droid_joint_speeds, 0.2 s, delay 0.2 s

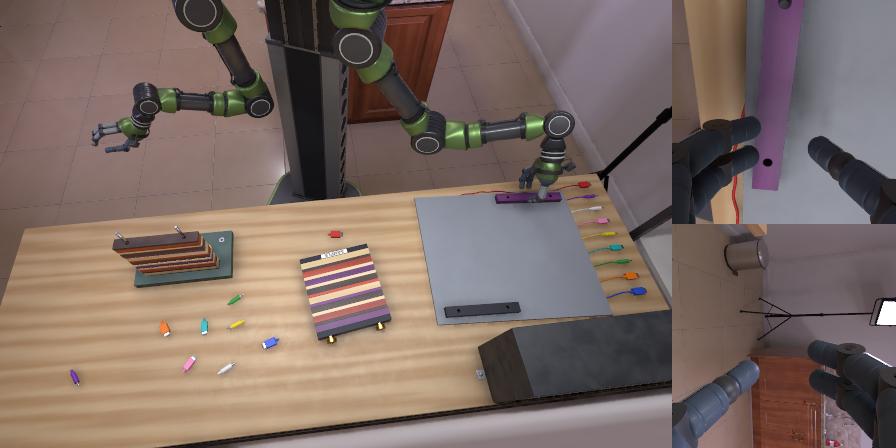R joints 50 -20 135 0 -80 0, 358 -551 969, 62 -74 -26, 17 -20 97, 34, tips 0 -26 146, 12 25 146, -12 25 146. L joints 98 31 83 40 -99 117, 76 800 932, 2 0 -100, 93 38 2, 33, tips 0 26 145, 12 -25 146, -12 -25 146. Torso joints 608. Base. Camera 880 432 1923, -45 -15 -88, -32 95 0

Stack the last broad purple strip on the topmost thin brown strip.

[0.00, 0.00, 0.00, 0.00, 0.00, 0.00, 0.73, 0.000, 0.000, 0.000, 0.000, 0.000, 0.000, 0.000, 0.000, 0.000, 0.00, -0.01, 0.01, 0.00, 0.00, 0.00, 0.74, 0.000, 0.000, 0.000, 0.000, 0.000, 0.000, 0.000, 0.000, 0.000, 0.000, 0.000, 0.000, 0.00]
